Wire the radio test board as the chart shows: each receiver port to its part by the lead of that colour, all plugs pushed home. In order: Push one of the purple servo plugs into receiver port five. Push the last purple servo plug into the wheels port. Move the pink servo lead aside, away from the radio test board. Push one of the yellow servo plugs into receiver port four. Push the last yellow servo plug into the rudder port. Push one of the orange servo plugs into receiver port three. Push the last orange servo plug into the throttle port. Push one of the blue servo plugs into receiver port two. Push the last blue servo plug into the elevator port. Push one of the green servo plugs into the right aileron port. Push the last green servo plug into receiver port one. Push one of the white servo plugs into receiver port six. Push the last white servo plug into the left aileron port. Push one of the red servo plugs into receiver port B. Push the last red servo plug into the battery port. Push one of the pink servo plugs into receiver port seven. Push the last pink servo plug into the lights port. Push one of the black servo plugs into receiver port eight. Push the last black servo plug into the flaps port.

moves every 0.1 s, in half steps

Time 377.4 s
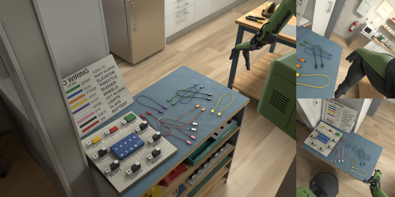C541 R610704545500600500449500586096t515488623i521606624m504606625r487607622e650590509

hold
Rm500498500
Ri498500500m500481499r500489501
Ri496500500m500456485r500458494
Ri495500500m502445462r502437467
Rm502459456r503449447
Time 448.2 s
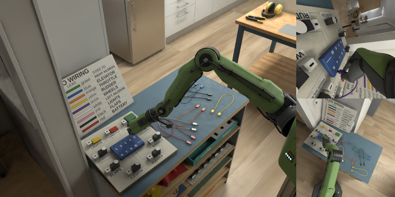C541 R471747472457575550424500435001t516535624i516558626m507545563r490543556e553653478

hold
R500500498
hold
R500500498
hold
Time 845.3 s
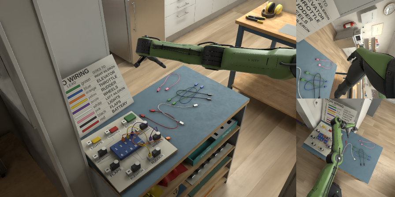C541 R505688533557577527459499591072t515488623i515606623m507543574r490540566e558649475

R506522480506504499500t500506501i500486502
R511546461509508496500t500512501i500481497
R513570442514508497500t500513501i500484495
R516576436516506501500t500511498i500487484
R519582431518502507500t500511492i501489486
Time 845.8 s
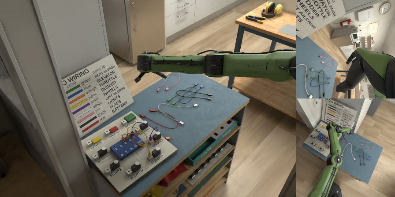C541 R508700523559574531463491592047t515502624i515584618m507543574r490540566e562659473

R522582433516500511500t500513483i501489490
R522582433514494518500t500510485i501490497
R522582433510490522500t501511490i502489500
R520582433505486527500t501510496i501493500
R522580435499484529500t501510499i500495500
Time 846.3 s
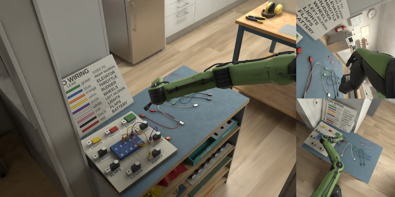C541 R512722506544579543460474588020t516520607i518567608m507543574r490540566e573673475

R519576439494484530500t501509500i500497500
R517572442490484531500t501507500
R516570444483484530500t500497499i501497499
R516570446479486529500t500501498i502492497m500500498r500500498
R512566449477488527500t500501500i500499500m500500501r499500500
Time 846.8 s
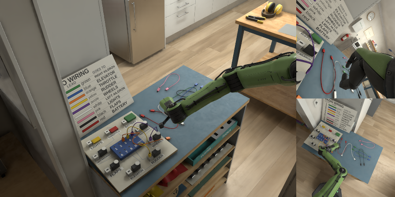C541 R516741491515591539456471585011t517526606i518561607m507543573r490540566e586680478

R512564447474488525500i499502501r500500501
R508560446472490522500t500501500i499502501m500500501r500500501
R506556446473492518500t500501500i499502500
R501544455476494513500i500501500
R501534463482494510500
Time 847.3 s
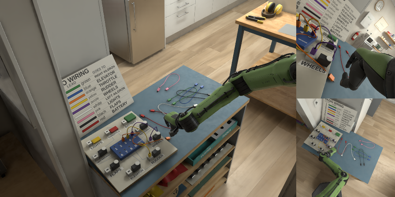C541 R517755478496598518453482586008t517530606i518563607m507543574r490540566e594685478

R500520478489496506500
hold
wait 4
R500500498
hold
hold
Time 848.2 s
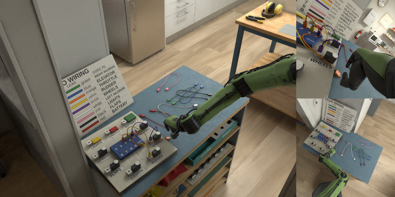C541 R517758475493599513452485586008t517530606i518563608m507543574r490540566e595686477

hold
R495510497498500498500
R489522494495498497500
R488530492495498497500
R489528494495500497500
R493524497496500499500
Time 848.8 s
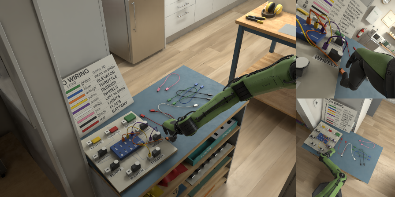C541 R515763473495599510451489587008t517530606i518563608m507543574r490540566e594689473

R498520498496500499500
R502518500
R500512500498500498500
R500506500
R500502500
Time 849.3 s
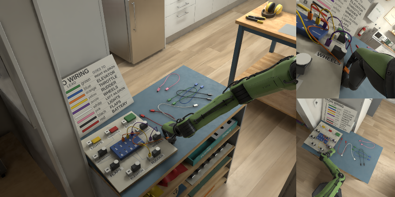C541 R514767473496600507451492587008t517530606i518563608m507543574r490540566e593691471

hold
hold
Rt500505500i500495500
hold
hold
Rt500499500i500499500
